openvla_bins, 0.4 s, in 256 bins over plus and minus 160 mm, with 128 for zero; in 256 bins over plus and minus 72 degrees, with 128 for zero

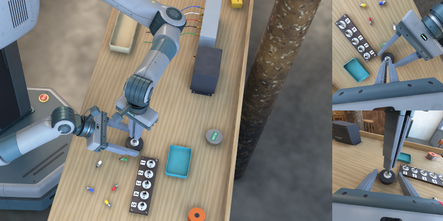R -106 106 1850, 82 29 50, 3 84 -54, 74. L -101 79 1809, -8 55 83, -81 -52 26, 8. Camera 1632, 8 -54 -84

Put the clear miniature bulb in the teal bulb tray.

112 117 109 128 128 128 148 163 131 109 101 173 174 0
